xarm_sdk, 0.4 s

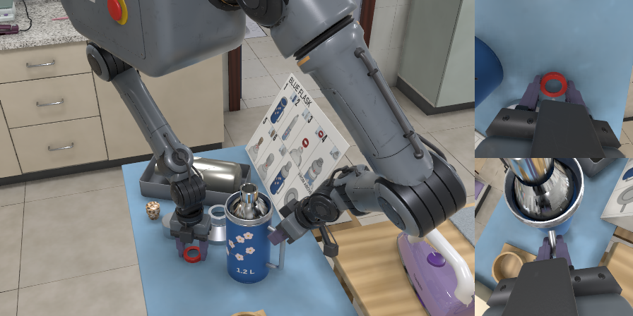R 204 -108 163, -11 57 -82, 98 18 -1, 13. L 108 100 13, 0 0 -100, -60 80 0, 49. Base. Camera -444 -719 1030, 53 61 -59, 75 -66 -1
right.set_servo_cartesian([204.3, -107.7, 163.3, -179.1, -35.2, 99.7])
right.set_gripper_position(115)
left.set_servo_cartesian([108.1, 99.6, 13.5, -179.9, 0.1, -143.2])
left.set_gripper_position(443)
base.move(0.0, 0.0, 0.0)

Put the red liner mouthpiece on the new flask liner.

right.set_servo_cartesian([204.1, -108.0, 163.4, -179.3, -35.3, 99.9])
right.set_gripper_position(4)
left.set_servo_cartesian([107.4, 99.5, 64.9, -179.8, 0.1, -134.5])
left.set_gripper_position(312)
base.move(0.0, -0.1, 0.0)
